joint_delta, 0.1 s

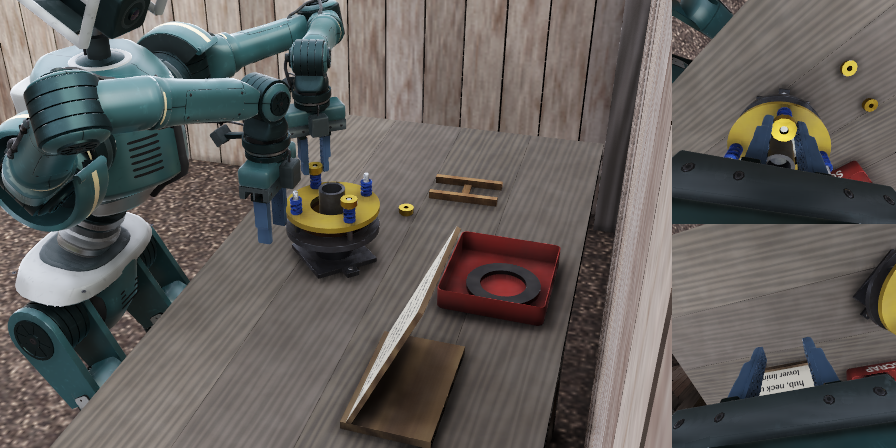R joints 136 32 -120 116 -56 74 -112, 370 -118 212, 0 0 -100, 0 100 0, 46. L joints 97 57 -84 133 -79 96 -154, 320 192 157, 0 0 -100, 78 62 0, 27. Torso joints 380. Base. Camera 862 -1167 898, -30 81 -51, 94 33 -3

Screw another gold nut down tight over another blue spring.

L500500500500500500500514
